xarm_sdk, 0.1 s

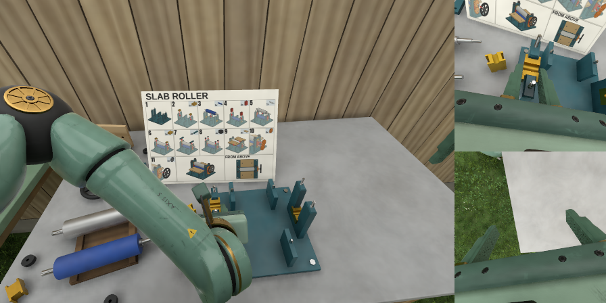R 321 -417 304, 1 0 -100, 99 15 1, 110. L 416 -7 134, 78 0 -62, 0 -100 1, 25. Base. Head -6 43. Camera 154 -9 566, 73 -7 -68, -10 -100 0
right.set_servo_cartesian([320.9, -417.4, 304.0, 179.6, -0.1, 98.6])
right.set_gripper_position(850)
left.set_servo_cartesian([416.2, -6.6, 134.5, 179.1, -51.6, 0.9])
left.set_gripper_position(192)
base.move(0.0, 0.0, 0.0)
head.move(-5.6, 43.1)

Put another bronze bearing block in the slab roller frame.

right.set_servo_cartesian([320.5, -417.0, 304.3, 179.6, -0.1, 98.6])
left.set_servo_cartesian([415.9, -5.7, 115.4, 179.4, -49.5, 0.7])
left.set_gripper_position(131)
base.move(-0.1, 0.0, 0.0)
